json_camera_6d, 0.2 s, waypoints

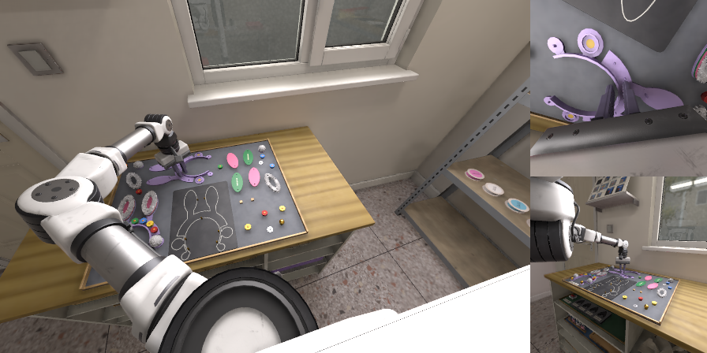R -340 -18 772, 0 66 75, -61 59 -52, 16. Base. Camera 598, 0 -66 -75
{"arm": {"position": [-0.340, -0.018, 0.772], "rotation": [0.790, 0.458, -0.407, -0.613, 0.595, -0.520], "gripper": 0.016}, "base": [0.000, 0.000, 0.000]}

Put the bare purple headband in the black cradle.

{"arm": {"position": [-0.340, -0.016, 0.775], "rotation": [0.789, 0.464, -0.403, -0.614, 0.591, -0.523], "gripper": 0.016}, "base": [0.000, 0.000, 0.000]}
